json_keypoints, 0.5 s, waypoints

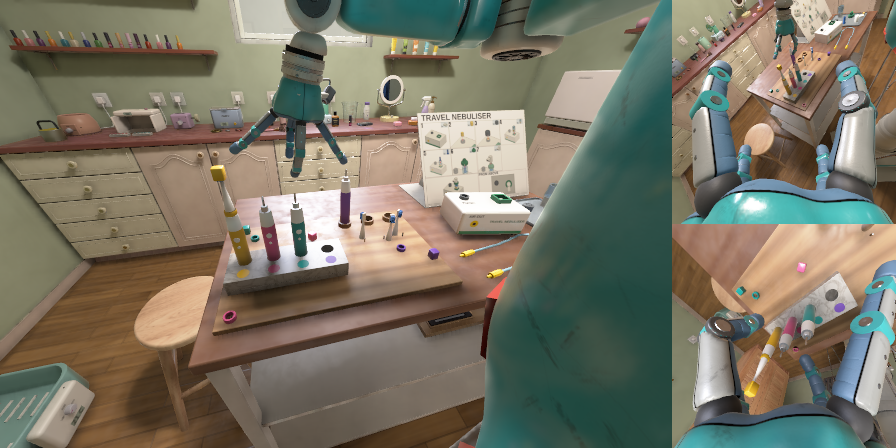R 456 -316 225, 21 10 -97, -83 54 -12, 60, tips 0 -37 123, 96 0 108, 0 36 123, -94 0 111. L 398 173 420, 14 -91 -40, -86 -31 40, 126, tips 0 73 123, 73 0 123, 0 -73 123, -73 0 123. Base. Head -49 33. Camera 135 -67 349, 55 -63 -55, -75 -66 0
{"right": {"points": [430.5, -328.1, 341.5, 488.8, -337.4, 229.7, 422.4, -294.7, 219.8], "thumb": [0.0, -36.6, 122.8], "index": [96.4, 0.0, 108.4], "middle": [0.0, 36.3, 123.3], "ring": [-94.0, 0.0, 110.6]}, "left": {"points": [381.0, 281.6, 467.5, 334.9, 150.2, 448.7, 461.2, 195.5, 390.9], "thumb": [0.0, 72.7, 123.1], "index": [72.8, 0.0, 123.1], "middle": [0.0, -72.8, 123.1], "ring": [-72.8, 0.0, 123.1]}, "base": [0.0, 0.0, 0.000], "head": [-0.854, 0.577]}

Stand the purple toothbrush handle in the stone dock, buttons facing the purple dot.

{"right": {"points": [445.3, -384.4, 307.5, 493.3, -388.0, 190.5, 414.9, -372.3, 185.2], "thumb": [0.0, -37.1, 122.7], "index": [96.4, 0.0, 108.5], "middle": [0.0, 36.6, 123.2], "ring": [-97.1, 0.0, 107.5]}, "left": {"points": [380.9, 281.6, 467.6, 334.9, 150.3, 448.7, 461.3, 195.5, 391.0]}, "head": [-0.851, 0.576]}
